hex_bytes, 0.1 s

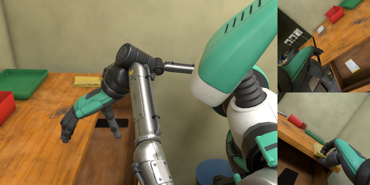R -131 508 1086, -71 70 -2, -70 -71 0, 16, tips 15 32 125, 24 64 126, 7 62 126, -10 40 66, -22 40 59. L -110 398 555, 0 100 0, 100 0 -6, 96, tips 15 12 123, 21 -106 124, 4 -106 125, -13 -107 122, -28 -104 102. Camera 684, 0 46 89, 100 0 0

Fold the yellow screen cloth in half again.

7FF7FA7F6800800800F198008148018017DA8038017E6801800800800800800800800800800800800800000800800800800800800800800800800800800800800800
